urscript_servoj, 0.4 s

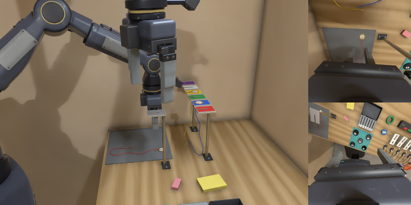R joints -37 16 -16 85 -15 88 23, 423 -142 1172, 0 0 -100, 0 -100 0, 110. L joints -9 54 -5 69 -19 60 -12, 597 157 908, 1 -1 -100, -46 -89 0, 30. Torso joints 534. Base. Camera 210 -537 1331, 45 80 -39, 86 -50 -4
servoj([-0.6392, 0.2715, -0.2736, 1.4813, -0.2535, 1.5291, 0.3969]) # right
rq_move(0) # right
servoj([-0.1495, 0.9423, -0.0796, 1.2043, -0.3257, 1.0413, -0.2046]) # left
rq_move(185) # left
set_torso([0.534])
set_base([0.000, 0.000, 0.0000])

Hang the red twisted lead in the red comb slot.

servoj([-0.1337, 1.0165, -0.0941, 1.2640, -0.3381, 0.9174, -0.1760]) # left
set_base([0.000, 0.000, -0.0004])
